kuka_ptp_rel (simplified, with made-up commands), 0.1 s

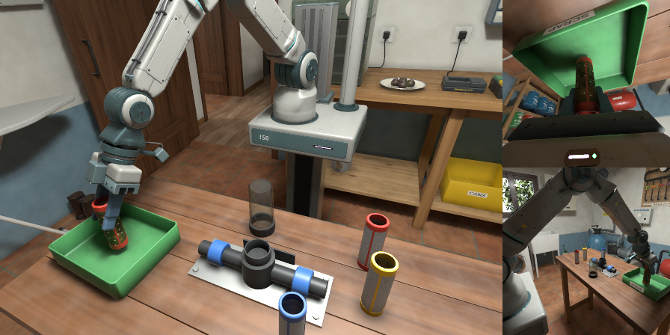R joints 15 42 0 92 -1 15 1, 712 -169 97, 49 -13 -86, 25 97 0, 36. Torso joints 562. Base. Camera 945 294 457, -75 -40 -53, -45 89 -5

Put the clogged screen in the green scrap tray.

PTP_REL {A1 0.01, A2 0.55, A3 0.00, A4 0.01, A5 0.00, A6 -0.53, A7 -0.01}
GRIP(30.7)
